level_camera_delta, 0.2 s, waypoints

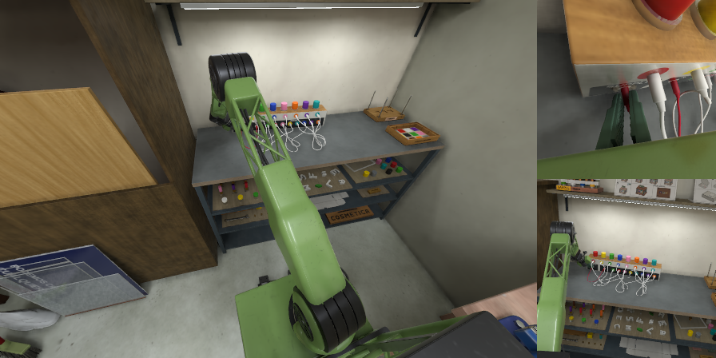R -189 612 1097, 36 71 60, 84 -53 12, 11. Base. Camera 648, 0 71 71, 100 0 0

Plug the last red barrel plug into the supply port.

R501501499502499500513 B500500500
